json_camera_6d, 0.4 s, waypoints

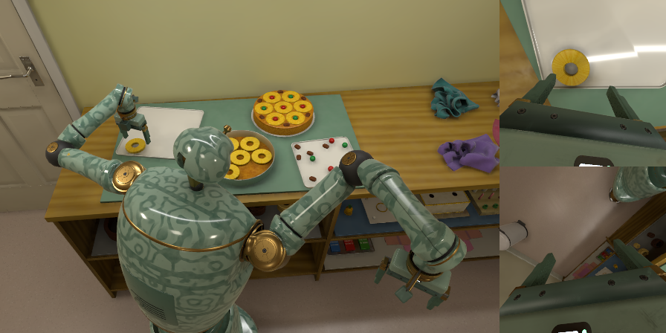R 358 287 824, 2 66 75, -86 -37 35, 110. L -461 -116 1449, 2 67 74, 94 24 -25, 96. Base. Camera 1078, -2 -67 -75
{"right": {"position": [0.358, 0.287, 0.824], "rotation": [-0.509, 0.655, -0.558, -0.861, -0.369, 0.351], "gripper": 0.110}, "left": {"position": [-0.461, -0.116, 1.449], "rotation": [0.346, -0.701, 0.624, 0.938, 0.242, -0.248], "gripper": 0.096}, "base": [0.000, 0.000, 0.000]}

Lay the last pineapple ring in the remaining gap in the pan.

{"right": {"position": [0.358, 0.287, 0.823], "rotation": [-0.508, 0.648, -0.568, -0.861, -0.369, 0.350], "gripper": 0.110}, "left": {"position": [-0.484, -0.108, 1.474], "rotation": [0.351, -0.702, 0.620, 0.936, 0.252, -0.245], "gripper": 0.096}, "base": [0.000, 0.001, 0.001]}
